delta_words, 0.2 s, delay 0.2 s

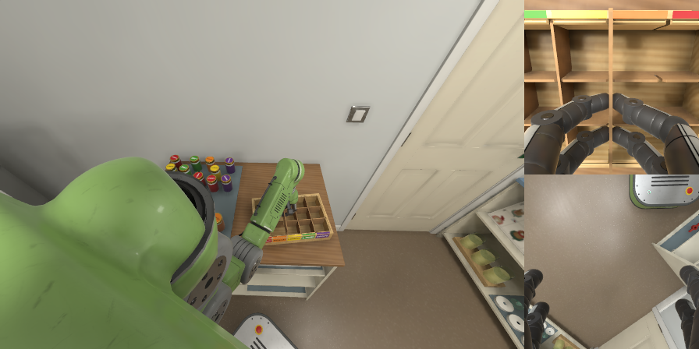R 507 605 -70, 0 100 0, -74 0 67, 126, tips 18 -74 147, 18 74 147, -18 74 147, -18 -74 147. L 91 706 442, 0 100 1, -100 0 -7, 0, tips 19 5 146, 18 -8 146, -18 -7 146, -18 6 146. Base. Head 42 47. Camera 1670, 0 73 68, 100 0 0

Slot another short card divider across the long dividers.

R right 0 tipaway 0 L down 4 tipnear 1t500479488i500529482m500531481r500470482 B500500500 E499500
